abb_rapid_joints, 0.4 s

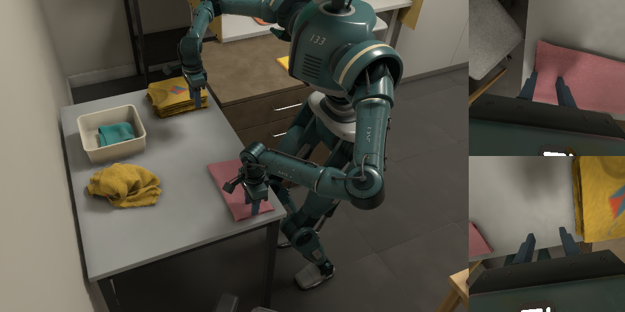R joints 78 56 -87 116 81 -87 60, 403 -230 120, 0 -1 -100, 0 -100 1, 49. L joints 54 54 -78 113 65 -82 58, 383 222 20, 0 -1 -100, -1 -100 1, 37. Torso joints 391. Base. Camera 745 963 988, -28 -68 -68, -92 38 0
T_ROB_R: MoveAbsJ [78.2,56.3,-87.2,115.7,81.1,-87.0,59.5], vmax, fine, tool0;
T_ROB_R: g_MoveTo 48.5;
T_ROB_L: MoveAbsJ [54.4,53.9,-77.7,113.3,64.6,-82.3,58.2], vmax, fine, tool0;
T_ROB_L: g_MoveTo 37.3;
Set_torso [391.4];
Set_base [0.0,0.0,0.0];

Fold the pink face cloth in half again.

T_ROB_R: MoveAbsJ [78.2,56.3,-87.2,115.6,81.1,-87.1,59.5], vmax, fine, tool0;
T_ROB_L: MoveAbsJ [54.0,53.8,-77.9,113.0,64.1,-81.7,58.2], vmax, fine, tool0;
T_ROB_L: g_MoveTo 32.3;
Set_base [-0.1,0.1,0.0];
